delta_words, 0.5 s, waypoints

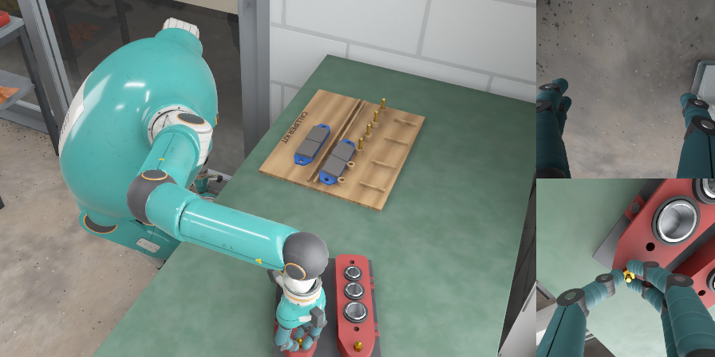R 51 892 542, 0 100 0, 77 0 64, 2, tips 0 -10 146, 12 10 147, -12 8 147. L -261 1594 1588, 0 100 0, 10 0 -100, 126, tips 0 75 145, 12 -74 147, -12 -74 147. Base. Camera 1812, 0 68 73, 100 0 0

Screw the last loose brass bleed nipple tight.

R left 1 away 3 cw 64 close 2t500511495i500492496m500491496 L left 1 tipaway 0 B501499500
